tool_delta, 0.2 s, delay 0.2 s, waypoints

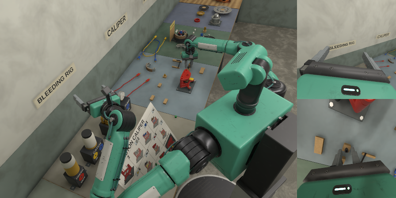R 238 1055 1375, -1 100 0, -99 -1 -12, 28. L -258 600 641, -66 7 75, 74 22 64, 110. Base. Camera 1099, -4 71 70, 100 6 0

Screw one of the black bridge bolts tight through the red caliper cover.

R501500501501500500472 L499500500500500500500 B500500500
